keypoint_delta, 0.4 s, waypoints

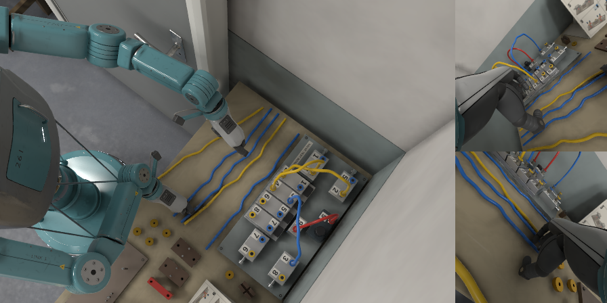R -167 1406 210, 0 100 0, 83 0 -56, 21, tips 16 22 108, 16 72 109, 6 44 69. L -9 1219 349, 0 100 0, -75 0 66, 35, tips 15 -12 111, 15 -82 112, 6 -44 74. Base. Camera 1406, -1 97 26, 100 1 0

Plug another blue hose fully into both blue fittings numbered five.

R501504499506500497495500504t502505499i501493500m500500505 L500500500504500497497500503t500500500i500501500m500500500 B500500500
